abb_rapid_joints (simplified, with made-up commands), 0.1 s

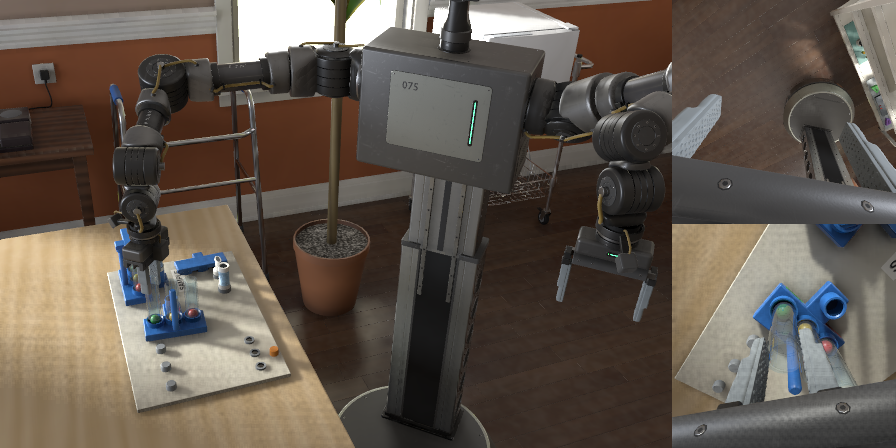R joints 89 59 -112 86 -68 1 22, 495 -500 137, -1 0 -100, -100 -9 1, 29. L joints -42 137 39 108 -66 27 145, 489 392 378, 0 0 -100, 0 -100 0, 110. Torso joints 903. Base. Camera 1552 354 1091, -79 -32 -52, -39 92 4
T_ROB_R: MoveAbsJ [88.8,58.7,-111.7,85.9,-67.5,1.3,22.3], v10, fine, tool0;
T_ROB_R: g_MoveTo 29.2;
T_ROB_L: MoveAbsJ [-42.2,136.6,38.8,108.0,-66.2,26.6,145.0], v10, fine, tool0;
T_ROB_L: g_MoveTo 110.0;
Set_torso [903.1];
Set_base [0.0,0.0,0.0];

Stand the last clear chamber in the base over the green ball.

T_ROB_R: MoveAbsJ [87.7,58.5,-111.7,85.3,-66.5,0.9,22.1], v50, fine, tool0;
T_ROB_R: g_MoveTo 27.2;
